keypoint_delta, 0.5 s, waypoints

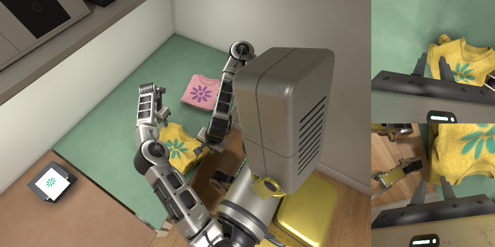R 82 761 323, -8 100 6, -83 -10 55, 35. L -123 757 454, 14 99 -8, 83 -16 -54, 30. Base. Camera 1595, -2 86 51, 100 2 0

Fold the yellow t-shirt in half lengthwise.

R509523498493501502493498502 L495523507505496494505500493 B500500500
